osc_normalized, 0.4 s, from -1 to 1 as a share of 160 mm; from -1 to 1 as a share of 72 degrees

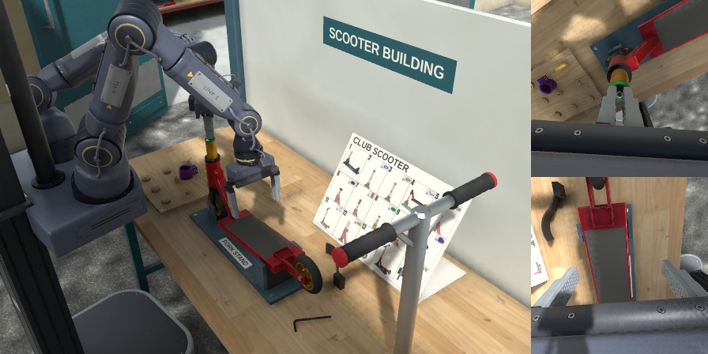R 290 -499 961, -2 -12 -99, -99 17 0, 110. L 367 -224 1032, 0 -1 -100, -68 -73 0, 8. Base. Camera -387 -1318 1723, 55 63 -54, 73 -68 -5

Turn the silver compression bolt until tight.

[0.001, 0.002, 0.001, 0.000, 0.000, 0.000, -1.00, -0.001, 0.002, 0.000, 0.000, 0.000, 0.000, 0.57, 0.000, 0.000, 0.000]
